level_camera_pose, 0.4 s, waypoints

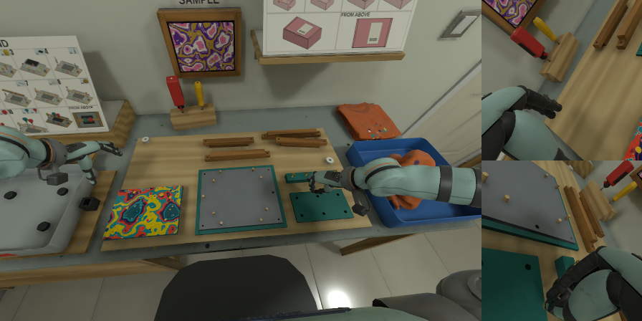R 246 522 257, 0 100 1, -77 -1 64, 0, tips 13 33 103, 18 42 104, 3 47 105. L -369 412 271, 0 100 0, -27 0 -96, 81, tips 13 10 103, 18 -89 104, 3 -90 105. Base. Camera 579, 1 81 58, 100 -1 0
R561630314500600501423499564000t500500500i500500500m500500500 L408603318500600500473500404081t500500500i500500500m500500500 B500500500

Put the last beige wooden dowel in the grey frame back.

R538630315500600500424500564000t500503499i500499499m500496498 L408603318501600500474500403081
